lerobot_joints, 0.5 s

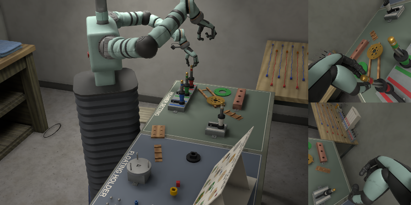R joints 83 90 -50 106 120 -100 70, 457 -333 1392, 0 0 -100, 100 0 0, 14, tips 14 21 91, 14 58 92, 5 36 62. L joints 68 51 -76 97 80 -53 39, 512 107 1078, -1 1 -100, -75 66 2, 19, tips 14 -24 104, 20 -54 105, 6 -56 105. Torso joints 427. Base. Camera -50 -1846 1952, 14 86 -49, 98 -18 -3
{"right_j1.pos": 82.9, "right_j2.pos": 89.5, "right_j3.pos": -49.7, "right_j4.pos": 106.1, "right_j5.pos": 119.5, "right_j6.pos": -99.9, "right_j7.pos": 69.8, "right_grip.pos": 17, "right_thumb_x.pos": 14.3, "right_thumb_y.pos": 20.7, "right_thumb_z.pos": 90.8, "right_index_x.pos": 14.3, "right_index_y.pos": 58.1, "right_index_z.pos": 92.0, "right_middle_x.pos": 5.2, "right_middle_y.pos": 36.4, "right_middle_z.pos": 62.0, "left_j1.pos": 68.4, "left_j2.pos": 51.5, "left_j3.pos": -75.7, "left_j4.pos": 96.7, "left_j5.pos": 79.9, "left_j6.pos": -52.6, "left_j7.pos": 39.3, "left_grip.pos": 23, "left_thumb_x.pos": 14.2, "left_thumb_y.pos": -23.6, "left_thumb_z.pos": 104.1, "left_index_x.pos": 20.2, "left_index_y.pos": -53.7, "left_index_z.pos": 104.9, "left_middle_x.pos": 5.6, "left_middle_y.pos": -55.6, "left_middle_z.pos": 105.1, "t1.pos": 427.3, "forward.pos": 0.0, "left.pos": 0.0, "turn_left.pos": 0.0}

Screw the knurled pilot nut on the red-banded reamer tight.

{"right_j1.pos": 82.6, "right_j2.pos": 89.6, "right_j3.pos": -49.6, "right_j4.pos": 106.2, "right_j5.pos": 119.3, "right_j6.pos": -99.6, "right_j7.pos": 69.7, "right_grip.pos": 18, "right_thumb_x.pos": 14.3, "right_thumb_y.pos": 19.9, "right_thumb_z.pos": 90.6, "right_index_x.pos": 14.3, "right_index_y.pos": 58.2, "right_index_z.pos": 91.9, "right_middle_x.pos": 5.2, "right_middle_y.pos": 36.4, "right_middle_z.pos": 62.1, "left_j1.pos": 70.5, "left_j2.pos": 38.7, "left_j3.pos": -75.6, "left_j4.pos": 97.7, "left_j5.pos": 73.8, "left_j6.pos": -104.7, "left_j7.pos": 130.8, "left_grip.pos": 22, "left_thumb_x.pos": 12.8, "left_thumb_y.pos": -25.9, "left_thumb_z.pos": 104.3, "left_index_x.pos": 20.2, "left_index_y.pos": -52.7, "left_index_z.pos": 104.9, "left_middle_x.pos": 5.6, "left_middle_y.pos": -53.6, "left_middle_z.pos": 104.9, "t1.pos": 428.2, "forward.pos": 0.1, "left.pos": -0.1, "turn_left.pos": 0.0}
